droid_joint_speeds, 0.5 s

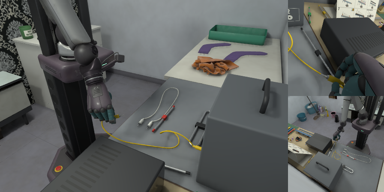R joints 53 31 37 133 39 -20 -26, 443 -100 99, 10 23 -97, 80 -59 -6, 1, tips 18 35 105, 19 57 107, 6 45 63, -10 43 56, -22 42 51. Torso joints 659. Base. Camera 899 -424 522, -59 62 -52, 73 69 -2

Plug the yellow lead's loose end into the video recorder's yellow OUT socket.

[0.33, 0.24, -0.19, -0.17, -0.11, -0.03, 0.03, 1.00, 0.000, 0.000, 0.000, 0.000, 0.000, 0.000, 0.000, 0.000, 0.000, 0.000, 0.000, 0.000, 0.000, 0.000, 0.000, 0.001, 0.000, 0.000, 0.000]
